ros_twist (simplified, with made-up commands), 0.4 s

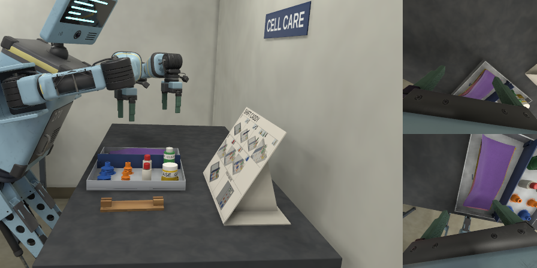R 369 11 178, 1 -4 -100, 53 -85 4, 101. L 551 130 200, 1 -4 -100, 50 -87 4, 110. Base. Camera 573 -1490 462, 7 97 -22, 100 -6 5

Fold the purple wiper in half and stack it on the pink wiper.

right_twist: {linear: {x: 0.041, y: -0.013, z: -0.033}, angular: {x: 0.06, y: 0.03, z: 0.55}}
right_gripper: {position: 0.093}
left_twist: {linear: {x: -0.008, y: 0.104, z: 0.000}, angular: {x: 0.07, y: 0.03, z: 0.52}}
left_gripper: {position: 0.110}
cmd_vel: {linear: {x: 0.000, y: 0.000}, angular: {z: 0.000}}
